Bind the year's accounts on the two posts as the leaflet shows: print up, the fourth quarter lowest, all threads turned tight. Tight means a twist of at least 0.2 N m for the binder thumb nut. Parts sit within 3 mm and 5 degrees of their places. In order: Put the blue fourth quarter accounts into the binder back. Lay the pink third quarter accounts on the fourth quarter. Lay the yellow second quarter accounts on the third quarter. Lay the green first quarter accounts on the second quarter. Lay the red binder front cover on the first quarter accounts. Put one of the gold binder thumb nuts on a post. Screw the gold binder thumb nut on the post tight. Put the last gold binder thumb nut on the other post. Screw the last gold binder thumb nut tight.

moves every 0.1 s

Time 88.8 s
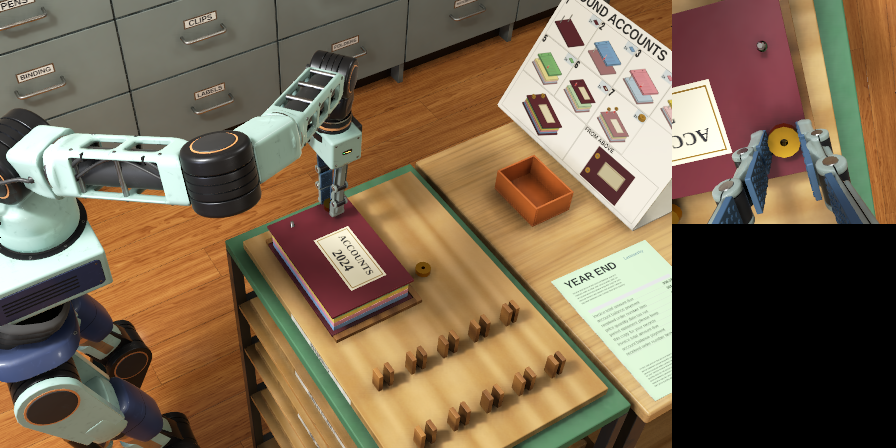C547 R496793538499600500458500591026e460701462

R501500500499554499500e498489504
R501500500499555499500
R501500500499555500500
R501500500499555500500e498489506
R501500500498554499500
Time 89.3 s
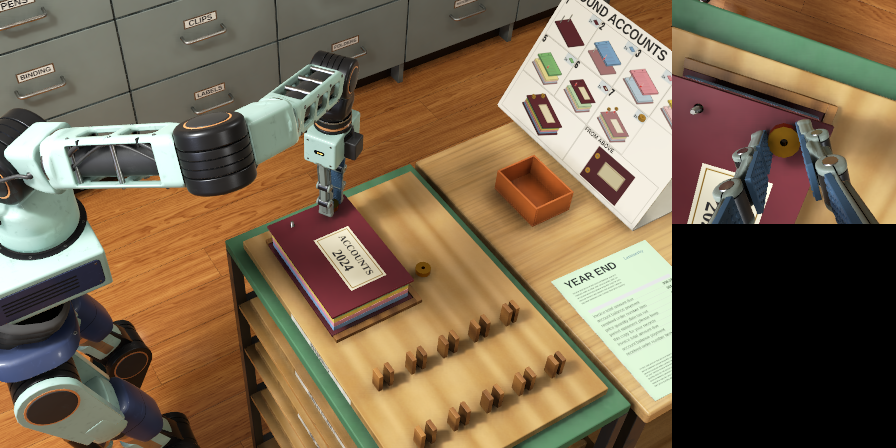C547 R496793538499600501555500584026e459695464

R501500500498555499500
R501500500499554500500
R501500499499554500500e497487508
R500500499499556500500
R500500499499556500500
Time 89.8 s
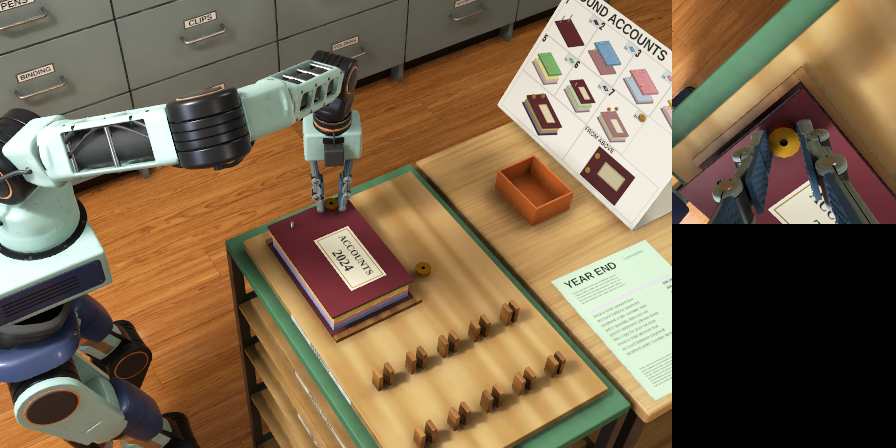C547 R496793538500600500600500496026e457687468

R500500500498555500500e496486512
R500500500498555500500
R500500499498554500500
R500500499499555499500
R500500499498555499500
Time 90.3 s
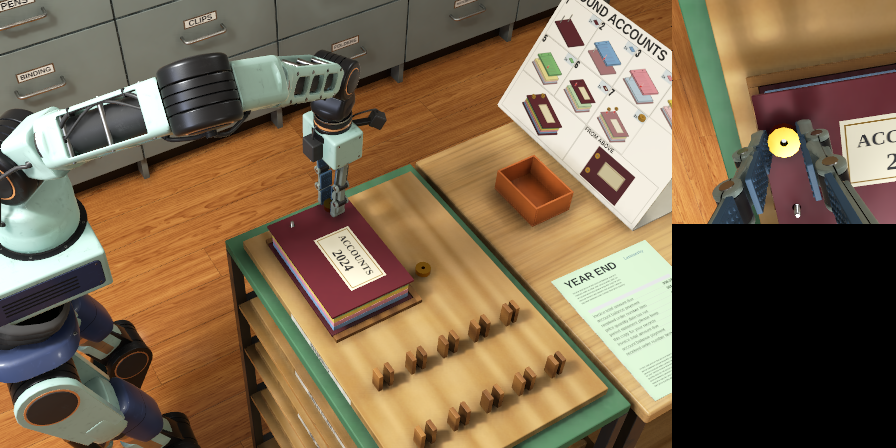C547 R496793538499600501548501412026e454679475

R500500499498554500500e496487515
R500500499498556500500
R500500499498555499500
R500500499498554499500
R500500499498555500500
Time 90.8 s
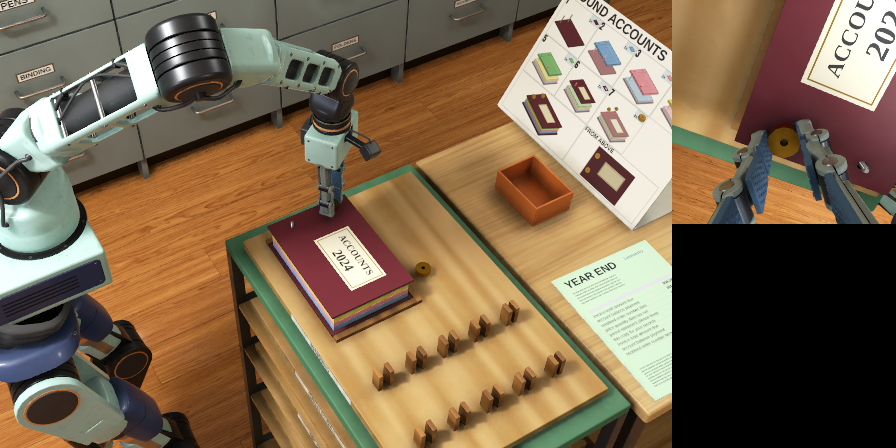C547 R496793538500600501451501413026e451672483

R500500499498555500500
R500500499498554500500e495492517
R500500499498554500500
R500500499499555501500
R500500499499551501500
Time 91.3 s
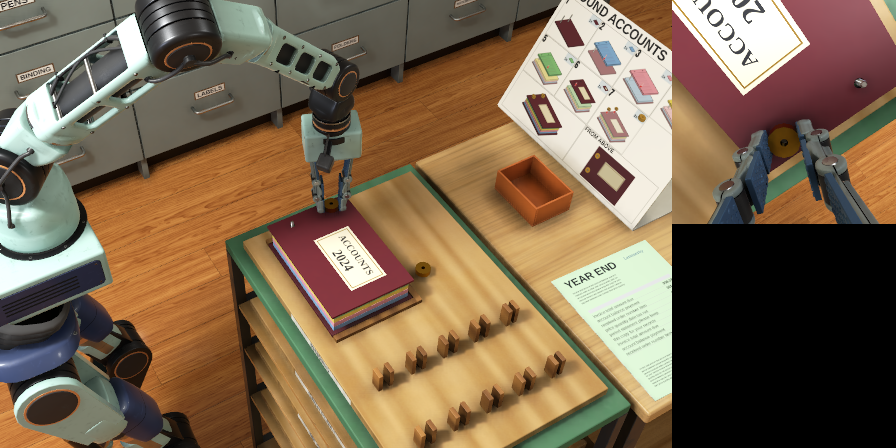C547 R496793538500600501400500498026e447666492

R500500499499531500500
R500500499499512500500
hold
hold
R501500499499497500510
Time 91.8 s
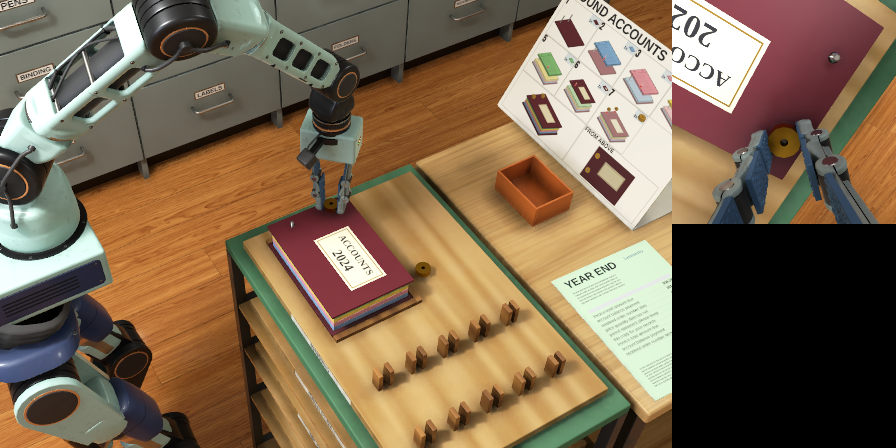C547 R496793538500600500403500526026e446665495

R500500499499492500500
R500500501500475501500
R499501501500456501500
R500501500501447500500
R500500500501444500500
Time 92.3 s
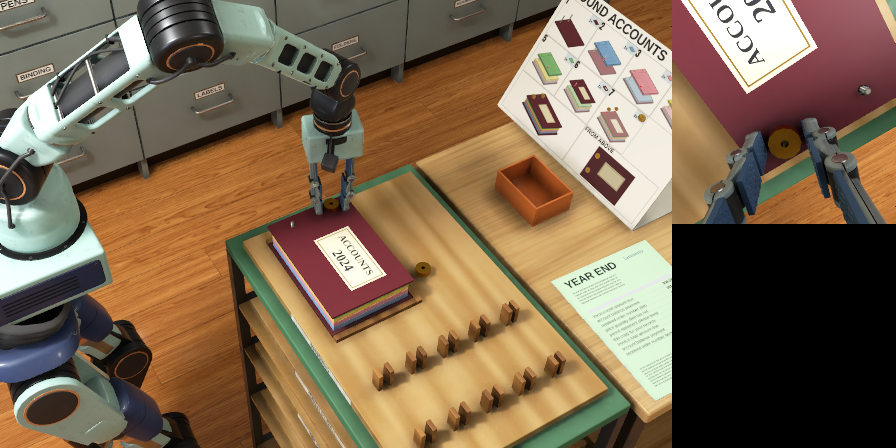C547 R496793538500600500405500470036e448668490

R500499500501445500500
R500500500501446500500
R500500500501446501500
R500500500500446501500e508515482
R500501501501445500500
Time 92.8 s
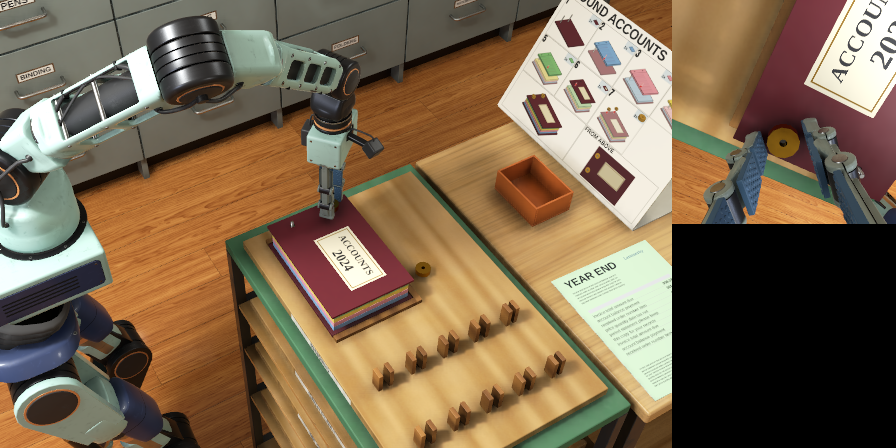C547 R496793538499600499477499403036e452674481

R500501500501446500500
R500500500501446500500
R500500500501447500500
R500500500501446501500
R500500500500445501500
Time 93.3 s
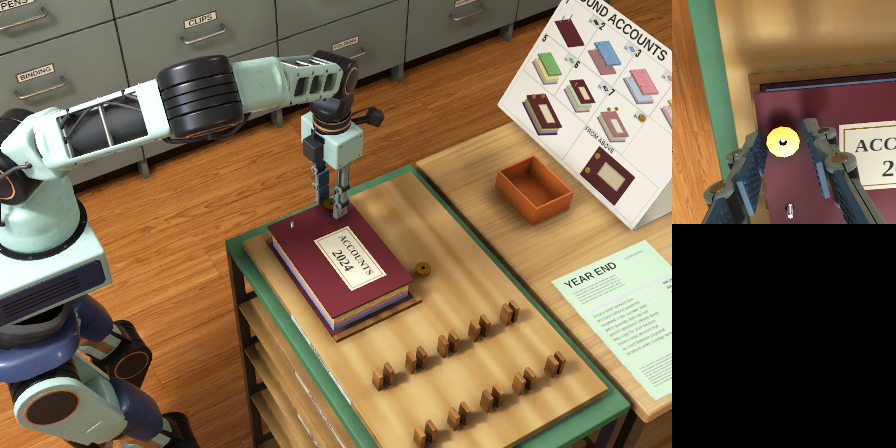C547 R496793538500600500571500430036e455682473

R500500500500446500500e506517488
R500500500501446500500
R500500500501446501500
R500501501501445501500
R500501501501444500500
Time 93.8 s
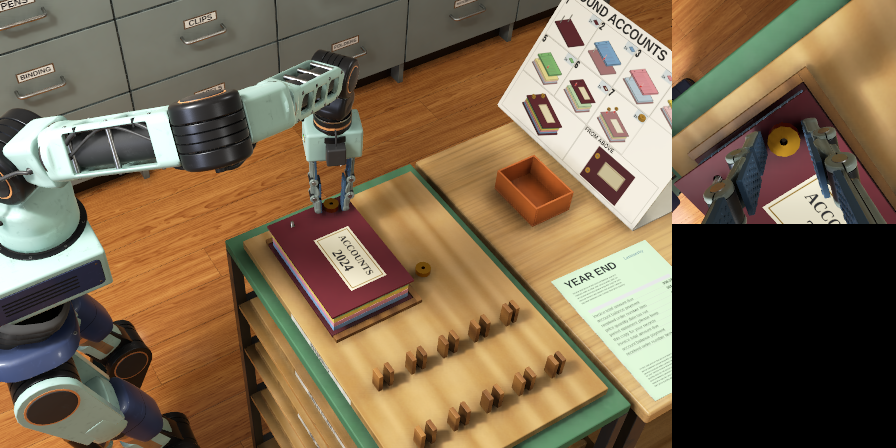C547 R496793538499600500597501524036e458690467

R500500499501446500500
R500499500501445500500e503515492
R500500500500446501500
R500501500500446500500
R500500501501446500500
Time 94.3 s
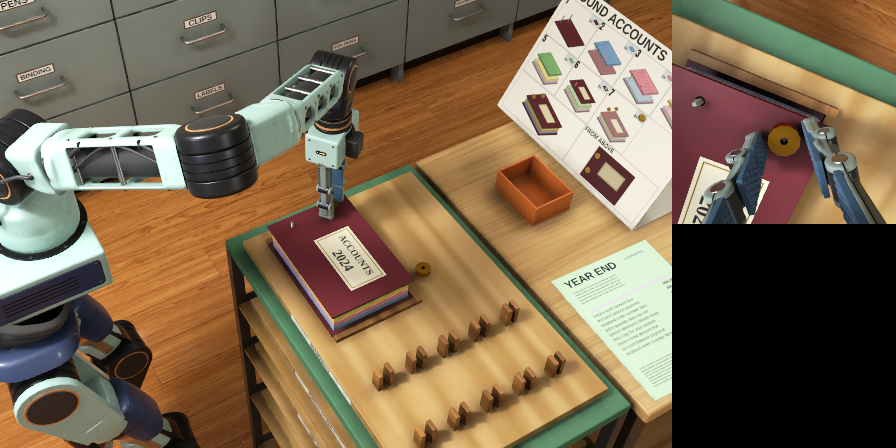C547 R496793538500600500530500595036e459697463

R500500500501446501500e503514495
R501500500500445501500
R500501500500445500500
R500500500501449500464e501511495
R500500499500469500500
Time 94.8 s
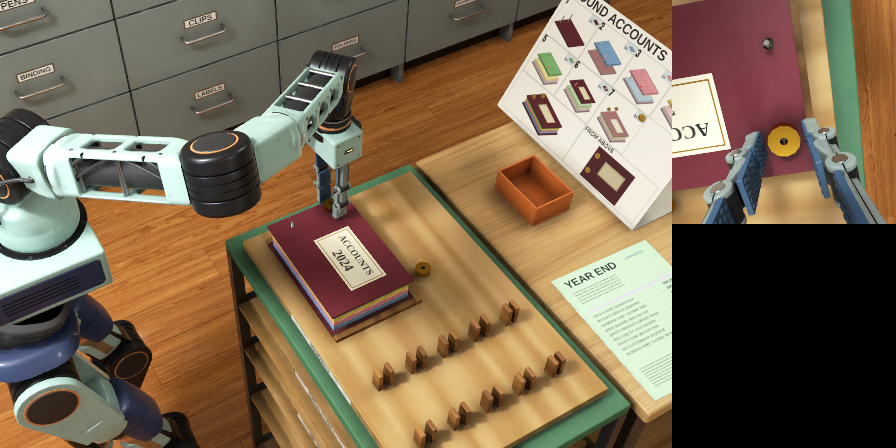C547 R496793538500600500436500577036e460703461

R500500500500495500500
R500500501499523500500
R501500500499544500500
R501500500499554499500e498490503
R500500500499556499500
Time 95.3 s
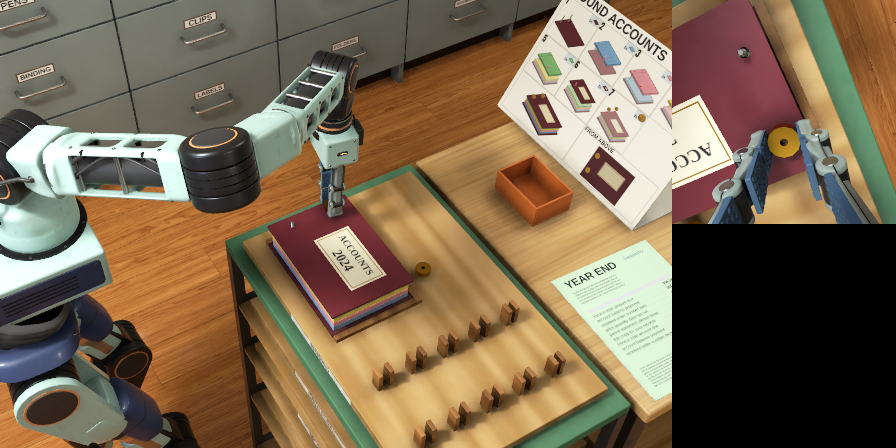C547 R496793538499600500477500597026e460701462

R500500500499555499500
R500500500499555499500e498488505
R500500500499554500500
R500500500499555500500
R500500500499555500500
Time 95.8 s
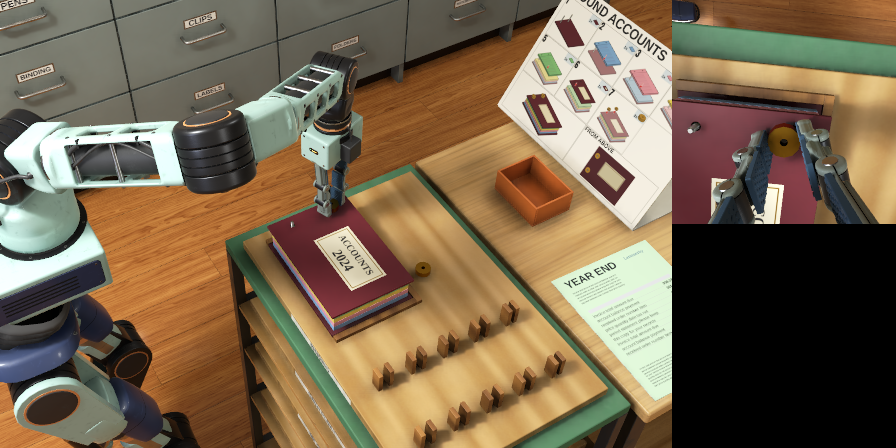C547 R496793538500600500572500570026e458694464

R500500500499554500500e498488508
R500500500498556500500
R500500500498555500500
R500500500499554500500
R500500499499555500500e496488509
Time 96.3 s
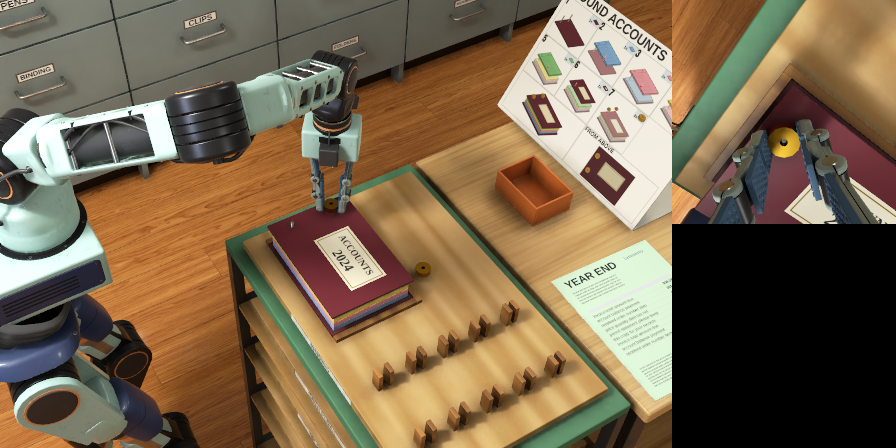C547 R496793538500600500597500476026e456686469

R500500500499555500500
R500500500499556500500
R500500500499555499500
R500500499498554499500
R500500499498554500500e496488514
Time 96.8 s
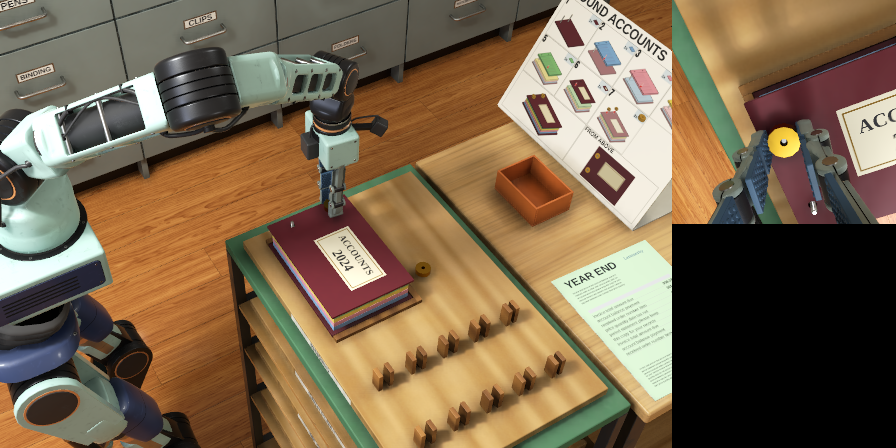C547 R496793538500600501530501405026e453678476

R500500499498554500500
R500500499498555500500
R500500499498555500500
R500500499498554500500
R500500499498554500500
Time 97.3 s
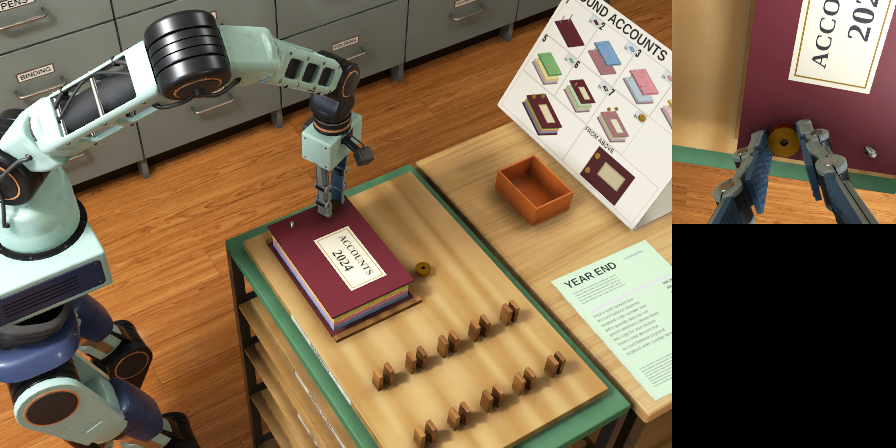C547 R496793538500600501434501425026e450671484

R500500499498555500500
R500500499498555500500e495492518
R500501499498554500500
R500500499498551501500
R500500499499532501500
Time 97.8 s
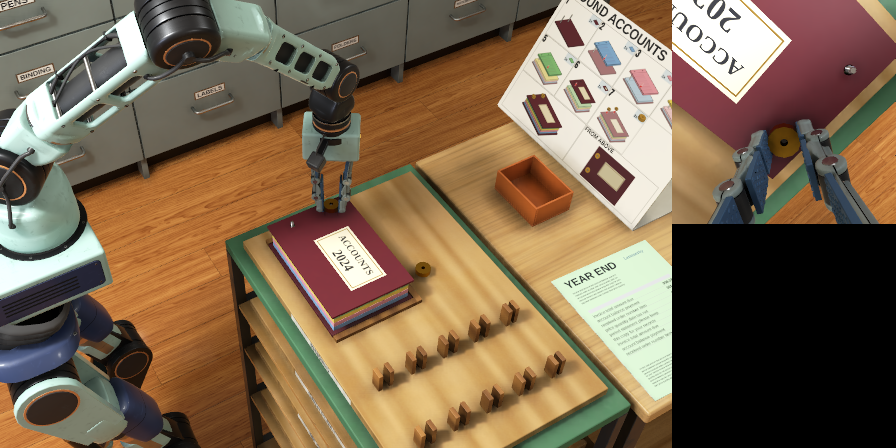C547 R496793538500600500401500514026e447666493

R500500499499512500500
hold
R500500499500500500500
hold
R500500499500499500510
R500500499500498500500
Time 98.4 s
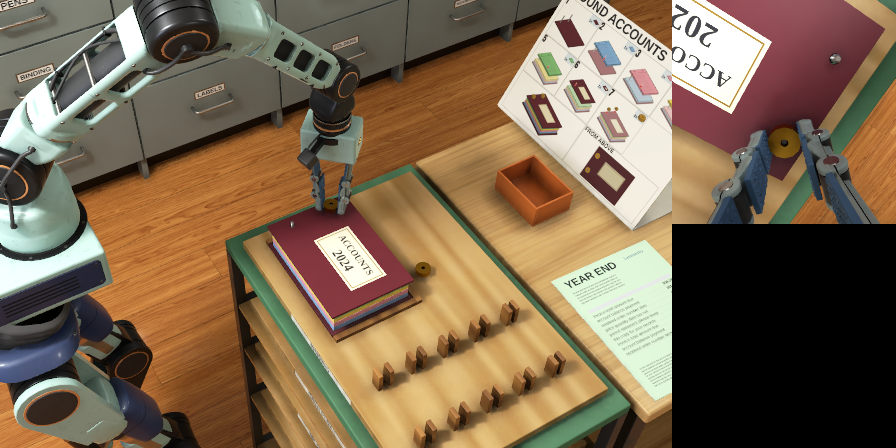C547 R496793538500600500403500525031e446666494

R500500500500493500500
R500500501500475500500
R500500501500456500500
R500500500501447501500
R500501500501445501500
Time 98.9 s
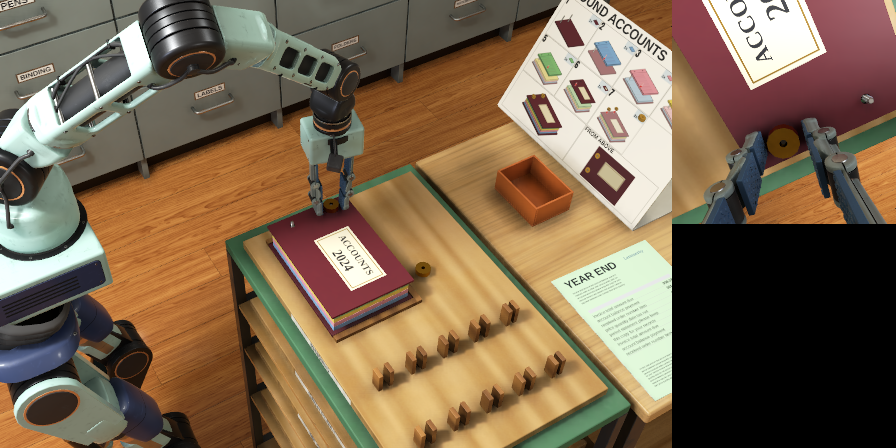C547 R496793538499600500408499460036e449668489

R501501500501446500500
R500500500501446500500
R500500500501445500500e508514481
R500500500501446500500
R500500500501446500500
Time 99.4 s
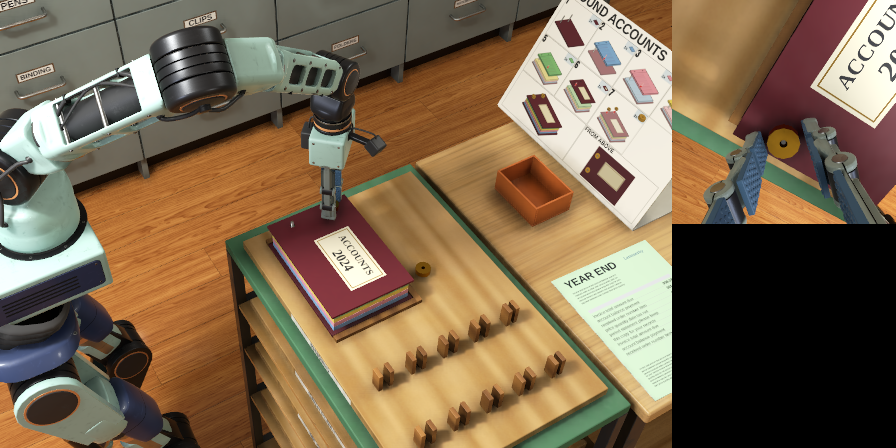C547 R496793538500600500487500401036e452675480

R500500500500446500500
R500500500500446501500
R500500500501445501500
R500501500501446500500
R499501500501446500500e506517486
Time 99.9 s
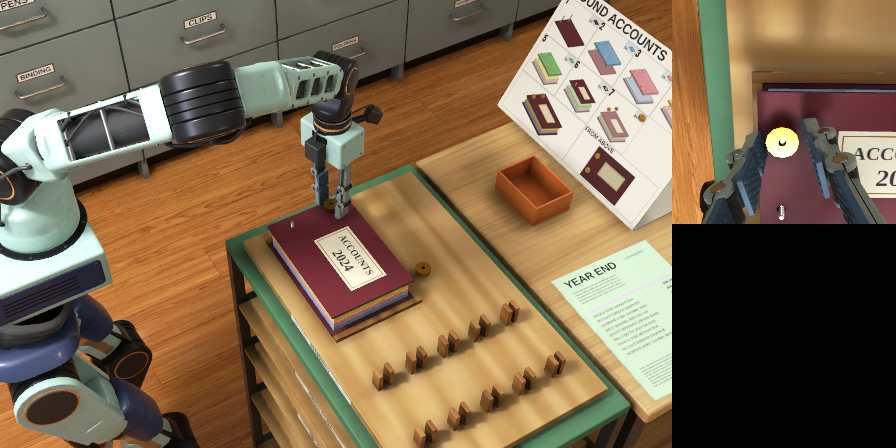C547 R496794538500600500577500437036e455682473

R500500501501445501500
R500500500501445501500
R500500500501445500500
R500500500500446500500
R500500500500446500500e504516492
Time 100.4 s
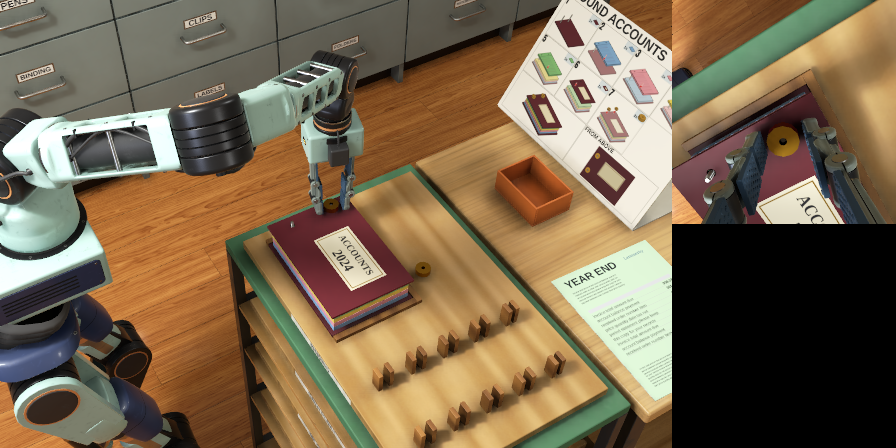C547 R496793538500600499594500534036e458690467

R500501500501446501500
R500500500501445501500
R500500500501445500500
R499500500501445500500
R500500500500446500500e503513496
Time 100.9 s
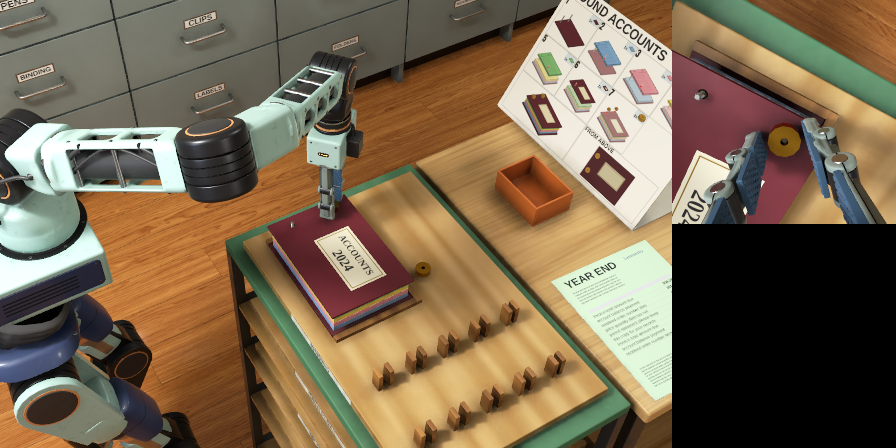C547 R496793538500600500521500598036e459697463

R500500500500445500500
R501501500501445501500
R500500500501445501500
R500500500500449500464e502511497
R500500500500469500500
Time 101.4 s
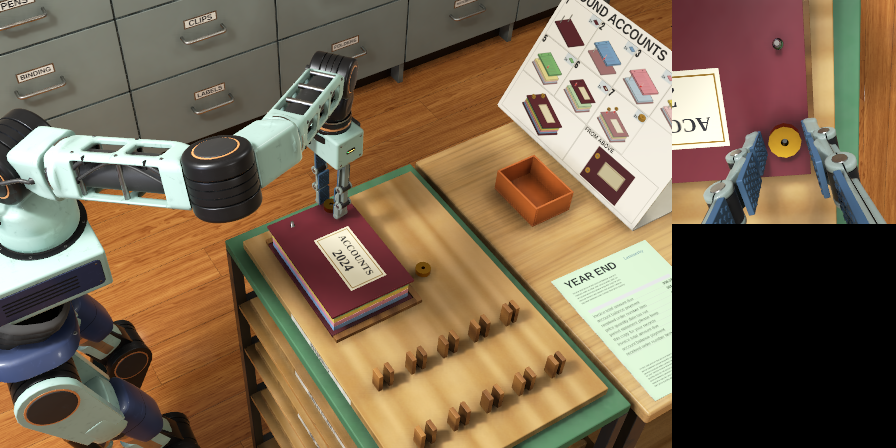C547 R496793538500600500432500573033e460704461

R500500500500495500500
R500500500500524500500
R500500500499545500500
R500500500499553500500e499490505
R500500500499554499500
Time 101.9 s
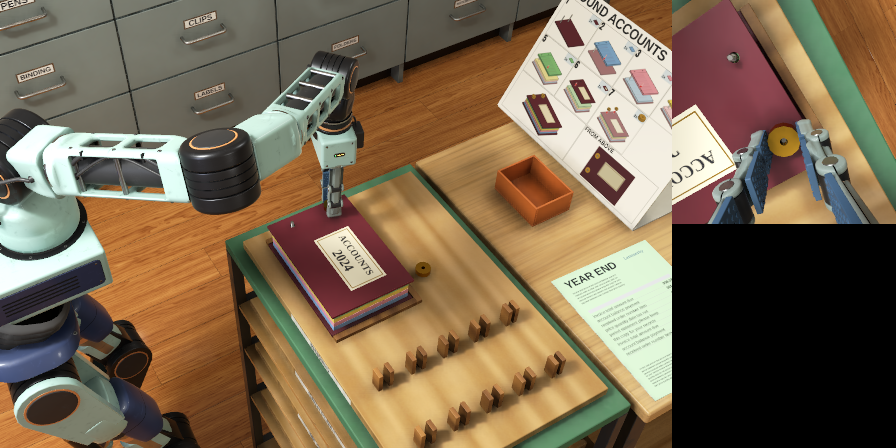C547 R496793538499600500487500599026e460701462

R500500500499554499500
R500501500499555500500e498489505
R500501500499555500500
R500501500498554500500e499489507
R500501500498554500500
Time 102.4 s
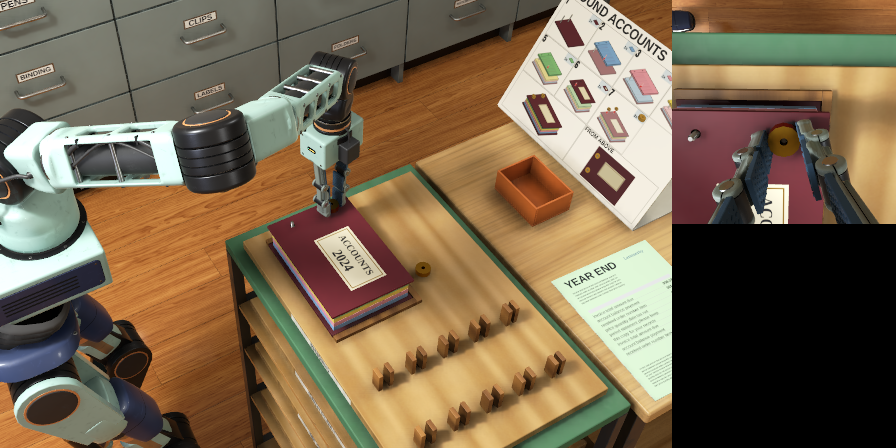C547 R496793538500600500577500563026e458695464

R500501500499555500500
R500501500499555500500
R500501500499555500500e497488509
R500501500499556500500
R500501500499554500500
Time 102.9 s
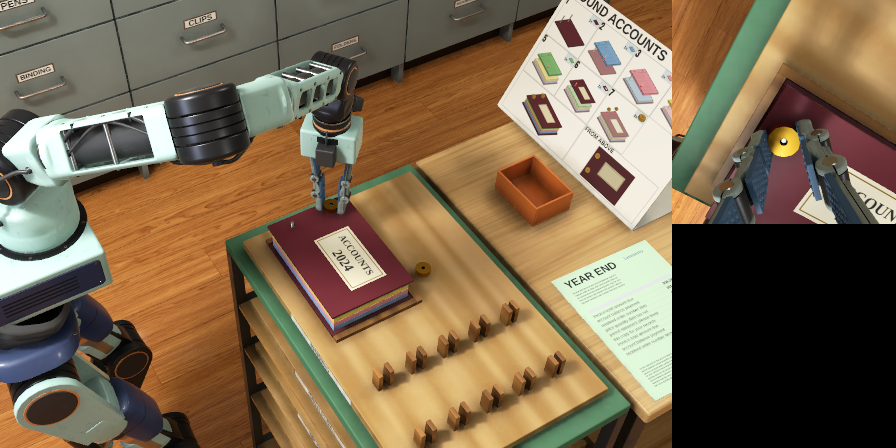C547 R496793538500600500594500465026e457687469

R500501500499554500500
R500501500499554500500e497487512
R500501500498556500500
R501501500498554500500
R500501500498554500500
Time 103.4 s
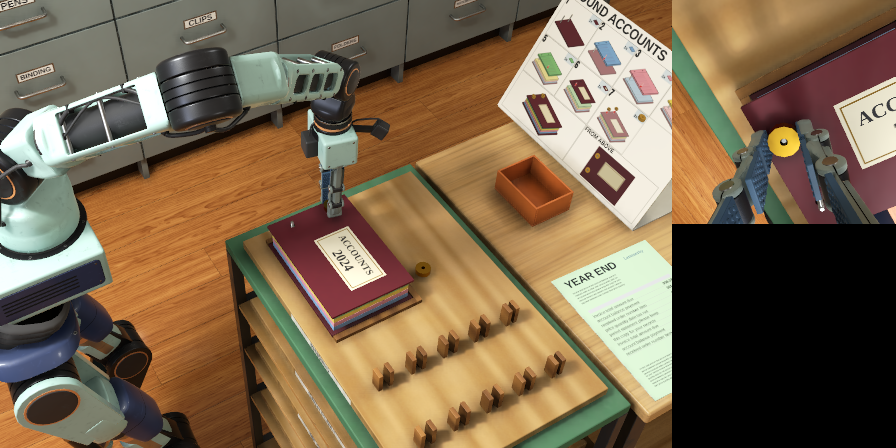C547 R496793538499600500520500402026e454679475

R500501500499552499500e495488513
R500501499499540499500
R500500500500486501500
R500500500500472501500
R501500500
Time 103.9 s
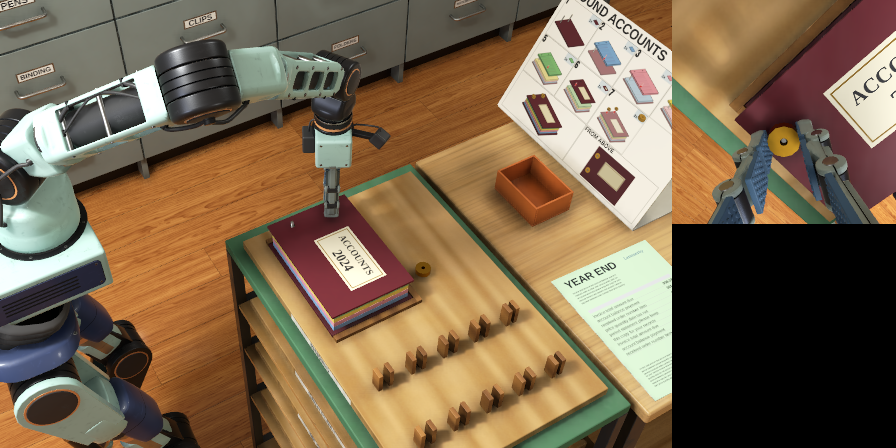C547 R496794538499600500503500400026e454678477

hold
hold
R501500500500499500510
hold
hold
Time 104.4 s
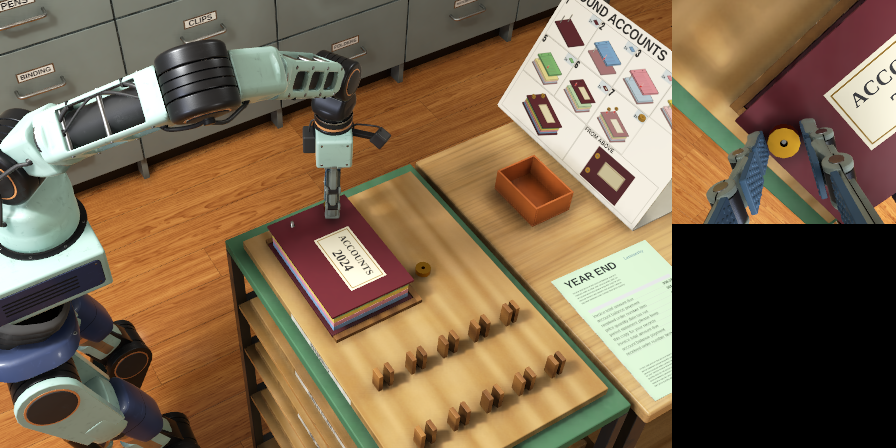C547 R496794538499600500504500400036e454678477

hold
R499497500500499500504
R499488500
R505481497500496500500
R517479490501487500500
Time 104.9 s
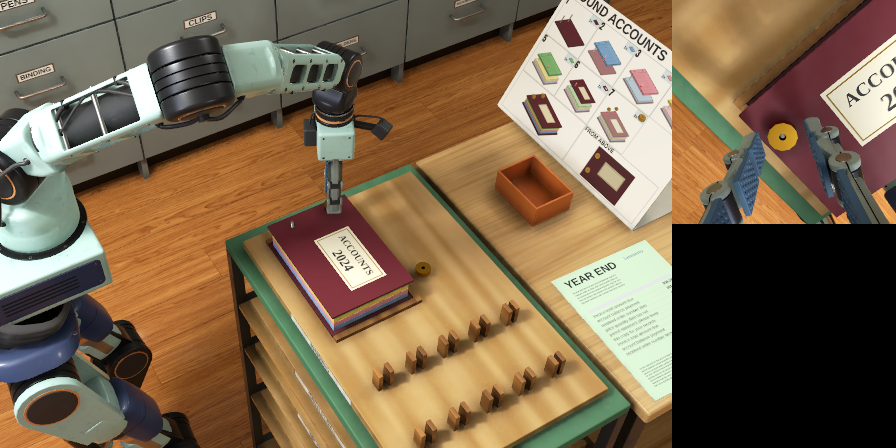C547 R497788537499600500510500400040e452676476

R530483482501477500500
R538492477500471500500
R543499475500468499500
R544503474501467499500
R544504473501466499500
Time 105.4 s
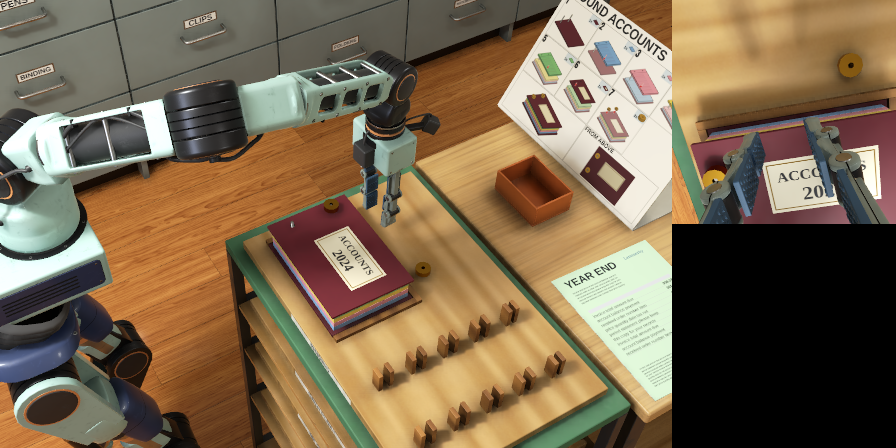C547 R519785524500600501561501421040e456686469

R543506474500466499500
R540510477500469499500
R533517481500474499500
R524521486500481499500
R513517493500490499500
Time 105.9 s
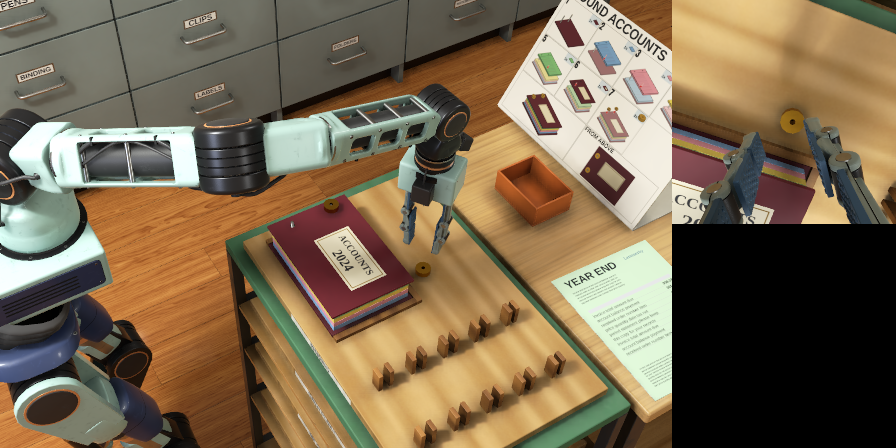C547 R536793513499600501590501457040e463702469

R506511497500495499500
R502505499
hold
hold
R499505498499500499496
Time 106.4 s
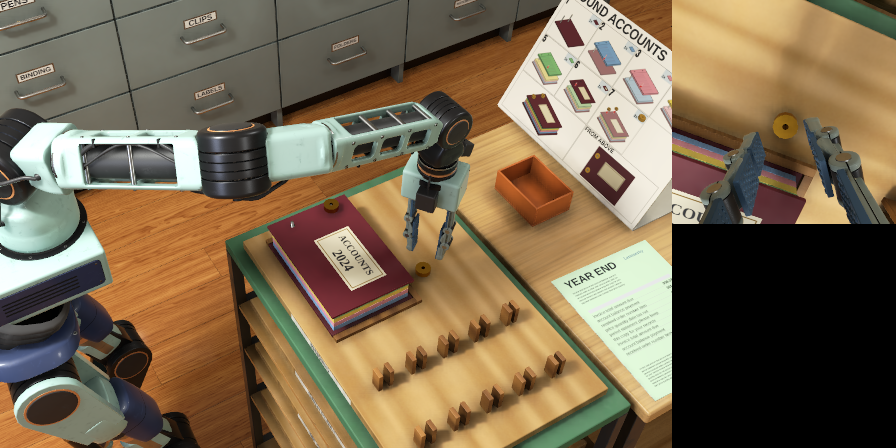C547 R537795512500600501591500459040e463704469

R498512497
R498517497
R500519498
R500520499
R500518500
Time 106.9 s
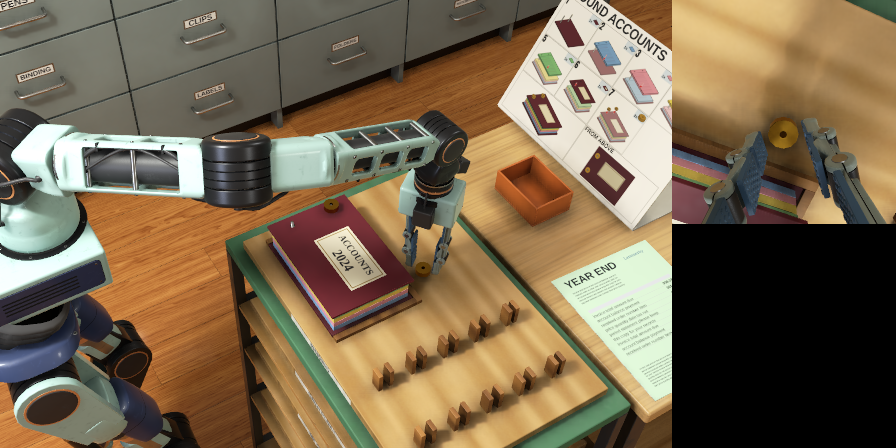C547 R536804511500600500591500459036e464708469

R500514500
R500509500
hold
hold
R500500500500500499464
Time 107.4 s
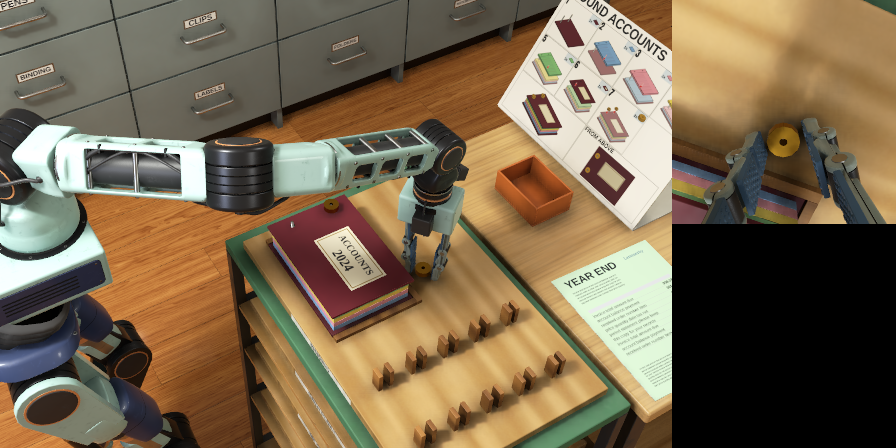C547 R536808511501600500591499459036e465710469

hold
hold
hold
hold
hold
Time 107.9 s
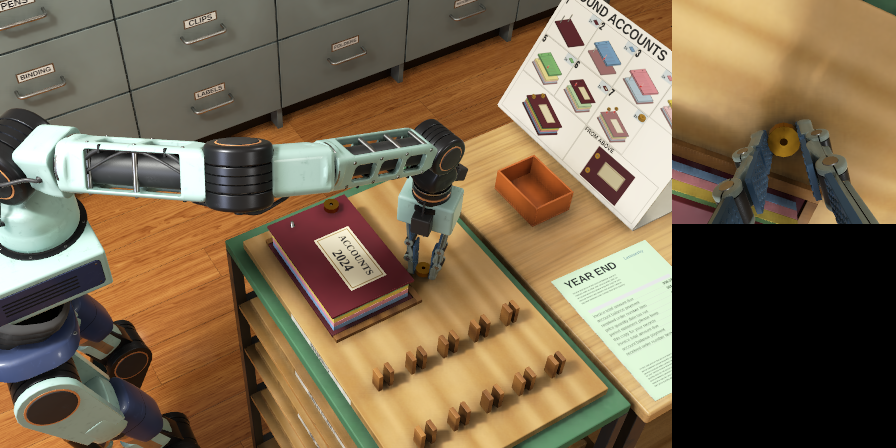C547 R536808511501600500591499459026e464709469

hold
hold
R500491500
R500480500
R499465501
R496457501500497501500
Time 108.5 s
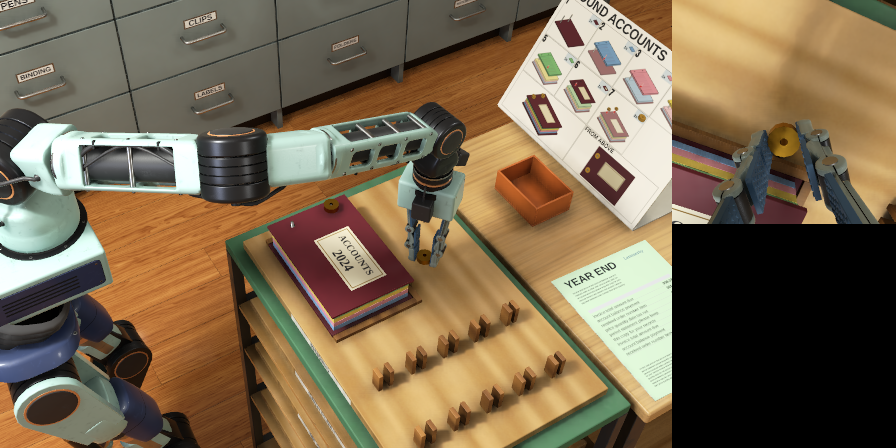C547 R536797512502600500592499460026e463705468

R484463504500486501500
R471474508500475501500
R463484511500469501500
R461490511500467501500
R461494511500466501500e490492484
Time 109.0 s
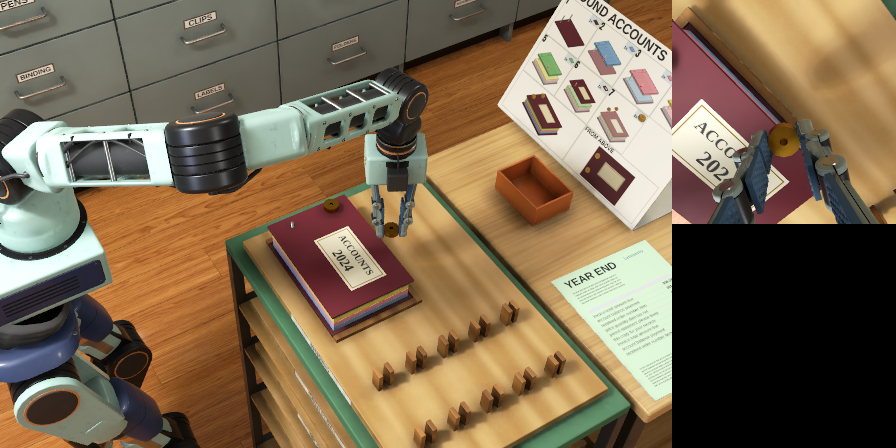C547 R519786516502600500600499509026e456693461

R461495511500466502500
R462497511500466502500
R463499511500467501500
R464500510500467501500
R464500510501467502500
